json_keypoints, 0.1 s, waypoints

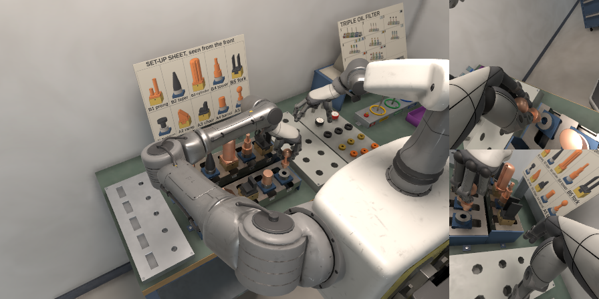R 561 -343 182, 0 1 -100, 65 76 1, 104, tips 9 -10 133, 25 112 135, 7 113 136, -11 43 71. L 478 -155 155, -1 -4 -100, 50 86 -4, 6, tips 17 -39 133, 25 -61 135, 6 -61 134, -11 -46 60. Base. Camera -81 415 975, 61 -35 -71, -50 -86 0
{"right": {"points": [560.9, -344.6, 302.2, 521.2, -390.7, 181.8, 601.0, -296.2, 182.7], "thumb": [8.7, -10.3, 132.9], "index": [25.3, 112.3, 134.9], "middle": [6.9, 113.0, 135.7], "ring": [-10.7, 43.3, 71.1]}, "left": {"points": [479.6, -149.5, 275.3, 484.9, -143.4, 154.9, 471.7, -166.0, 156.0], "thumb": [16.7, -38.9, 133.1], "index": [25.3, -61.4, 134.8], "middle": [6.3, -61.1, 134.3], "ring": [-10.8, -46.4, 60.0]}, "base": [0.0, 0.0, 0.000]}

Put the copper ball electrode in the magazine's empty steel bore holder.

{"right": {"points": [561.4, -344.9, 297.8, 521.9, -391.1, 177.3, 601.7, -296.6, 178.3], "thumb": [9.2, -10.5, 133.2], "index": [25.4, 112.6, 134.7], "middle": [6.8, 113.2, 135.7], "ring": [-10.7, 43.5, 70.8]}, "left": {"points": [478.1, -150.6, 261.7, 482.6, -148.1, 141.4, 472.7, -165.4, 142.3], "thumb": [13.7, -52.0, 129.2], "index": [23.7, -53.5, 132.0], "middle": [5.9, -55.2, 131.3], "ring": [-10.8, -46.3, 60.3]}, "base": [-0.2, -0.7, -0.001]}
